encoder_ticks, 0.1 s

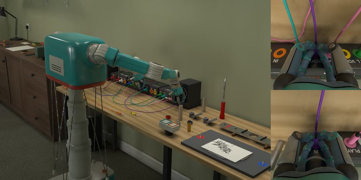R joints 49 61 -62 79 68 -57 -14, 557 -413 798, 32 0 -95, 67 71 22, 13, tips 0 -11 121, 11 0 121, 0 15 123, -15 0 123. L joints 74 7 -77 53 62 -71 21, 552 -3 801, 25 1 -97, -71 68 -17, 9, tips 0 8 121, 9 0 122, 0 -15 124, -14 0 125. Torso joints 455. Base. Camera -1075 -1942 1611, 60 74 -31, 78 -63 0
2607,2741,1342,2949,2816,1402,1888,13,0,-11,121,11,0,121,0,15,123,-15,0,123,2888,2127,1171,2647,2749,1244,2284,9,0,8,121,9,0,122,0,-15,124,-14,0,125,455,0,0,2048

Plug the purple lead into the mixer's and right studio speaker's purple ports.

2604,2745,1343,2957,2814,1404,1892,15,0,-13,121,13,0,121,0,17,123,-17,0,123,2890,2134,1159,2662,2748,1250,2299,18,0,20,123,19,0,123,0,-20,123,-19,0,123,455,0,0,2048
